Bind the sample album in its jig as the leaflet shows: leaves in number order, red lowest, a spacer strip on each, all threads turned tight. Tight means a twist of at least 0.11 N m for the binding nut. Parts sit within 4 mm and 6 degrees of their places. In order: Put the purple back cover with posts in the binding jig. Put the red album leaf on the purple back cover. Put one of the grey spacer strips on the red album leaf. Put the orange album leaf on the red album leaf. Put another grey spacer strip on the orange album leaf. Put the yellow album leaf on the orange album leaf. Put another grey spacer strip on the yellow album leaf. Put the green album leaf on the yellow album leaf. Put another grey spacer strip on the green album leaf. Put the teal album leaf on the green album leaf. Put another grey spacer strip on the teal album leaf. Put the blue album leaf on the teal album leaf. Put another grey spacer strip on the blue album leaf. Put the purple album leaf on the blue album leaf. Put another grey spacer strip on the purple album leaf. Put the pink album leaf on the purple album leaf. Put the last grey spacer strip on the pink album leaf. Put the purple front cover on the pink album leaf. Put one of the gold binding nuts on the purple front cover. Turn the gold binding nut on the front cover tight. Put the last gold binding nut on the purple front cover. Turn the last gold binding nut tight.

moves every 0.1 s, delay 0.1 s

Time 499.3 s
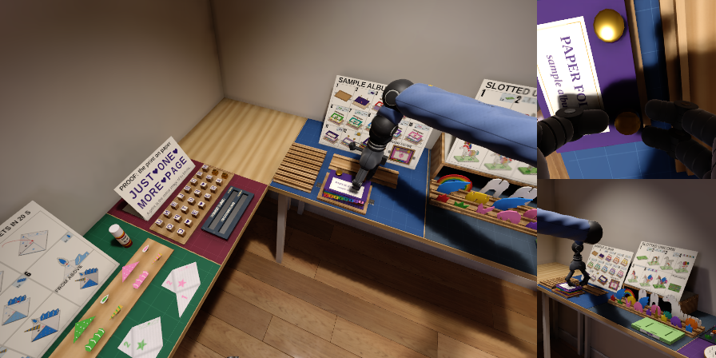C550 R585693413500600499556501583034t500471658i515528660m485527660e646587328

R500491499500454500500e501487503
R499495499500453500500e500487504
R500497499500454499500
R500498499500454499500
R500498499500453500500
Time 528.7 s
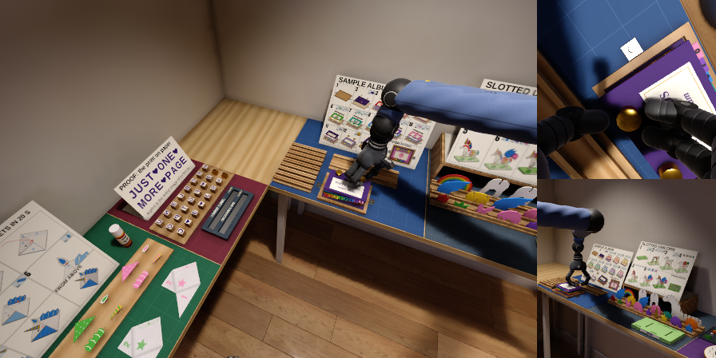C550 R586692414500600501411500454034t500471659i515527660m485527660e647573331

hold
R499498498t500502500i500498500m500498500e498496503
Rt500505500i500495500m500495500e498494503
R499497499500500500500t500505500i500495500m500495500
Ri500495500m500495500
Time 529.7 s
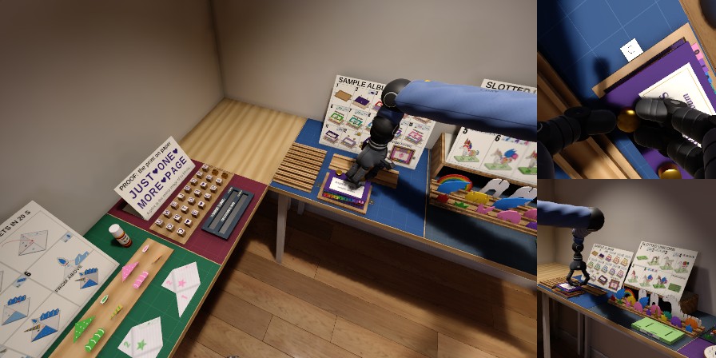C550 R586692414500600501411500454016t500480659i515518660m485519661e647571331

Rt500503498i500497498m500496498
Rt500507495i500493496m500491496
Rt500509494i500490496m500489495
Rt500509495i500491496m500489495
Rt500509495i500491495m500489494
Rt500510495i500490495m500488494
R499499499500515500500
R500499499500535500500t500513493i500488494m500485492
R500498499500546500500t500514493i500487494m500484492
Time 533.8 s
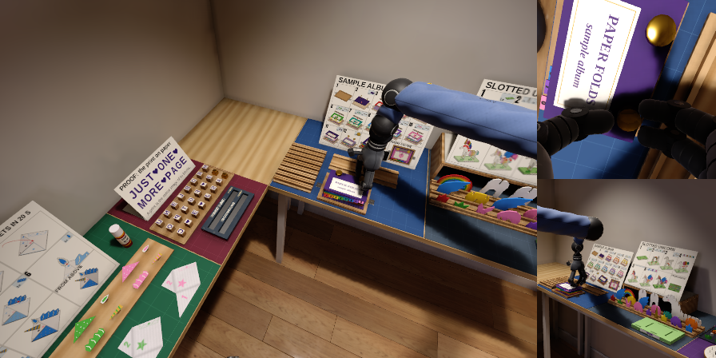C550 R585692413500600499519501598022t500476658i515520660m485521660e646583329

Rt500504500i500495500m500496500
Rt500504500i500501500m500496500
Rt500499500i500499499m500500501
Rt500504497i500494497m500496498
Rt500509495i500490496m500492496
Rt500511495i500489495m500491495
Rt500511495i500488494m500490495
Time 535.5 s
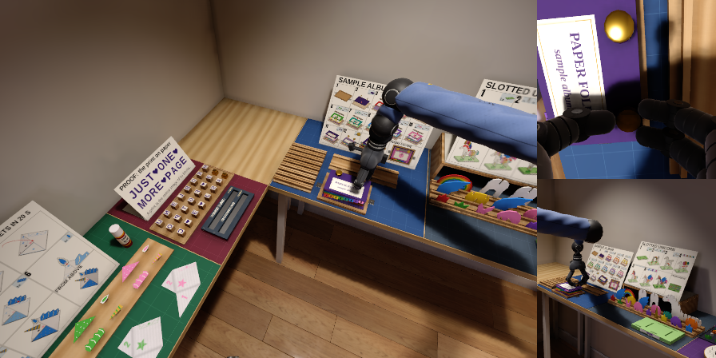C550 R585693413499600499556501583026t500475658i515523660m485523660e646586328

Rm500504500
hold
hold
R499498499
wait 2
R499494499t500499501i500501500m500502500e500491503
R499488498500499499500t500497501i500503500m500504500e501483504
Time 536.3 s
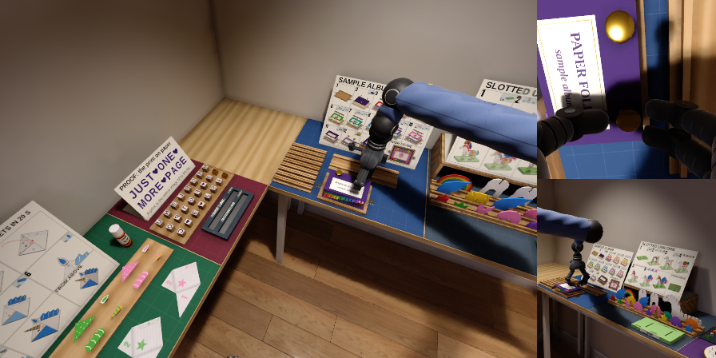C550 R585692413499600499556501583034t500471658i515528660m485527660e646584328

R498476496501497499500t500492504i500512507m500512508e505472502
R496466492503493499500t500488509i500510508m500510508e508463500
R493459485504488498500i500508507m500508507e511459496
R491457480505484496500e512468492
R489454477506481495500t500496502e512475490
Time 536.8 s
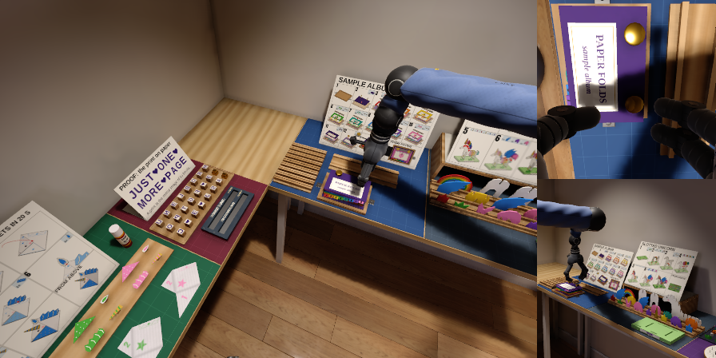C550 R583676408503600505544494590059t500458667i515540669m485540669e652565326

R488452476506480495500t500499500e511475490
R490462480504483495500t500501499e507475494
R493475487502489497500
R496488494500495498500e501482499
hold
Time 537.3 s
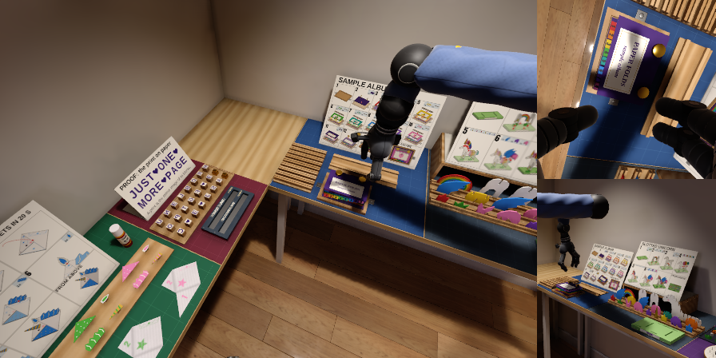C550 R578657399507598516515483597060t500458668i515540669m485540669e655552323

hold
R499498499500500500500
hold
hold
hold
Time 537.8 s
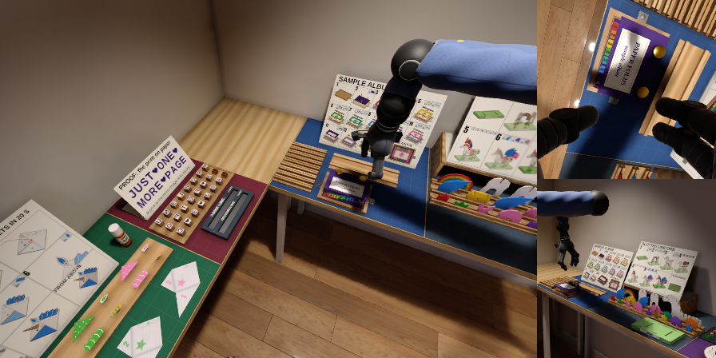C550 R578656399508598516515483597060t500458668i515540669m485540669e655550323

R499499499
hold
hold
hold
hold
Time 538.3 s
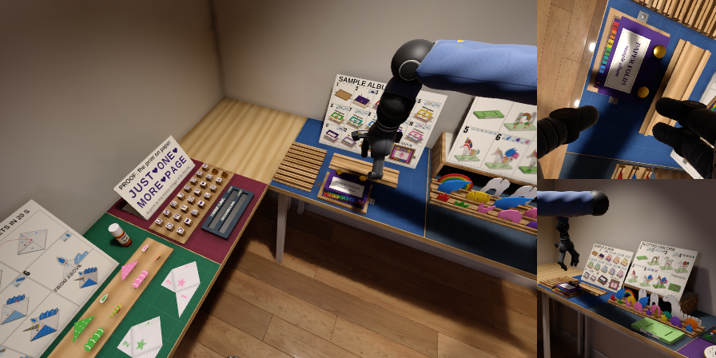C550 R578656399508598515515484598060t500458668i515540669m485540669e655550323

hold
hold
hold
hold
hold
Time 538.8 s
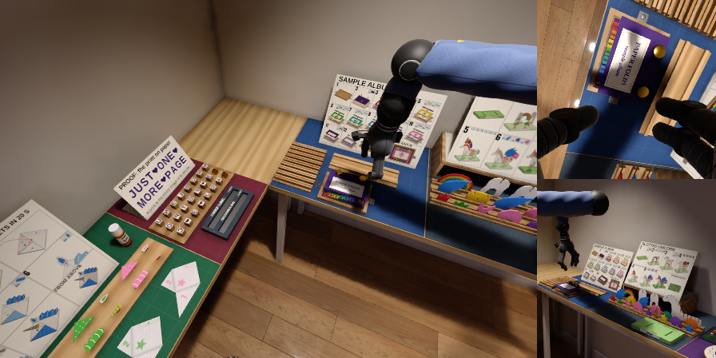C550 R578656399508598515515484597060t500458668i515540669m485540669e655550323

done
